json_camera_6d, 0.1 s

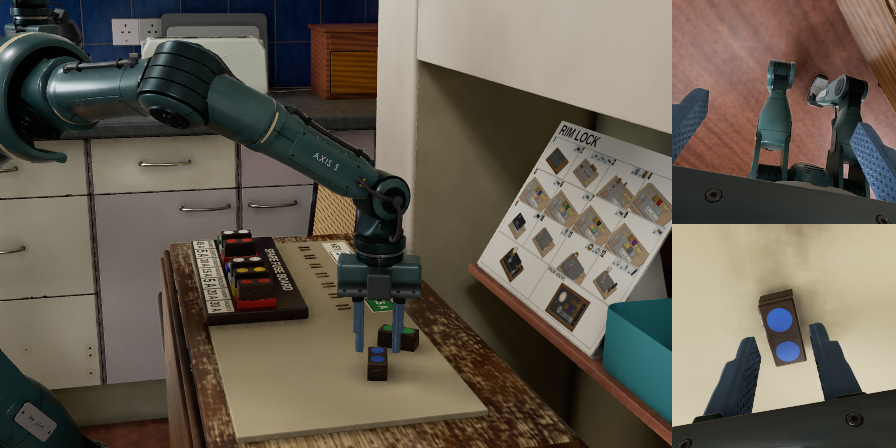R 58 162 1218, -1 96 27, 100 2 -4, 39. L -566 -254 1675, -1 96 27, 80 17 -57, 110. Base. Camera 1294, 1 -96 -27
{"right": {"position": [0.058, 0.162, 1.218], "rotation": [0.047, -0.268, 0.962, 0.999, 0.019, -0.043], "gripper": 0.039}, "left": {"position": [-0.566, -0.254, 1.675], "rotation": [0.595, -0.216, 0.774, 0.803, 0.167, -0.572], "gripper": 0.110}, "base": [0.000, 0.000, 0.000]}

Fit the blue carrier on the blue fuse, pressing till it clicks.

{"right": {"position": [0.057, 0.176, 1.221], "rotation": [0.047, -0.268, 0.962, 0.999, 0.020, -0.043], "gripper": 0.039}, "left": {"position": [-0.565, -0.254, 1.675], "rotation": [0.595, -0.216, 0.774, 0.803, 0.167, -0.572], "gripper": 0.110}, "base": [0.000, 0.000, 0.000]}
